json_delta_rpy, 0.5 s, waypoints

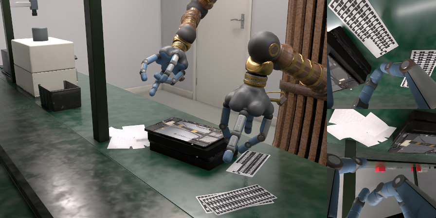R 557 -244 179, 74 37 -56, 7 78 62, 89, tips 0 -55 179, -22 0 138, 0 54 179, -54 0 179. L 569 165 79, 17 -11 -98, -51 84 -18, 0, tips 0 10 176, 142 0 161, 0 -9 175, -143 0 160. Camera 1280 827 478, -55 -79 -29, -82 57 -1

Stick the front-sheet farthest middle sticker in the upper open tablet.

{"right": {"position": {"x": 0.2, "y": -0.5, "z": 0.0}, "index": {"index_x": 0.5, "index_y": 0.0, "index_z": 0.3}, "middle": {"middle_x": 0.0, "middle_y": 0.5, "middle_z": -0.3}, "ring": {"ring_x": -0.5, "ring_y": 0.0, "ring_z": -0.3}}, "left": {"position": {"x": 0.7, "y": 16.3, "z": -16.6}, "rotation": {"roll": 6.3, "pitch": 9.3, "yaw": -8.1}, "grip": 0.05, "thumb": {"thumb_x": 0.0, "thumb_y": 5.0, "thumb_z": 2.9}, "index": {"index_x": 4.3, "index_y": 0.0, "index_z": -4.3}, "middle": {"middle_x": 0.0, "middle_y": -5.9, "middle_z": 3.5}, "ring": {"ring_x": -3.7, "ring_y": 0.0, "ring_z": -2.9}}}
